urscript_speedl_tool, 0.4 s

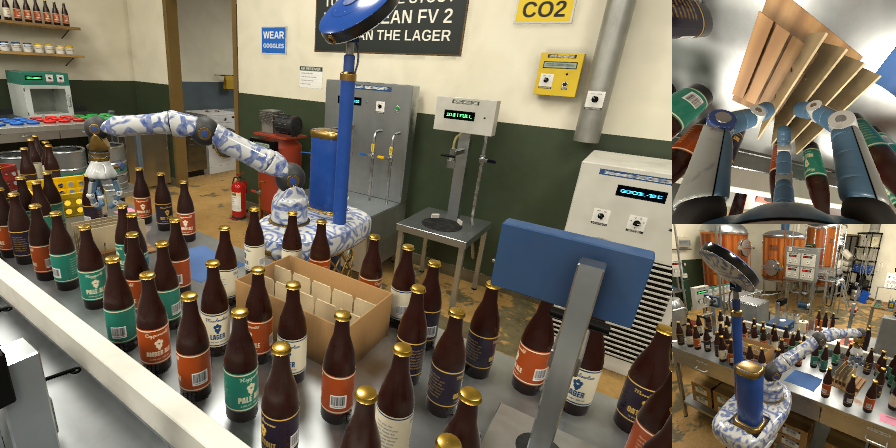R -753 467 1355, -3 100 -3, 69 0 -72, 26, tips 0 -21 146, 18 11 147, -18 10 147. Base. Camera 632, 2 34 94, 100 -5 0

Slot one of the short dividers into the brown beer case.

speedl(in_tool([0.000, -0.001, 0.065, 0.00, 0.00, -0.02]), a=5)
rq_move(244)
set_thumb([0.000, 0.024, -0.008])
set_index([-0.031, -0.019, -0.015])
set_middle([0.030, -0.019, -0.012])
set_base([0.000, 0.000, 0.000])
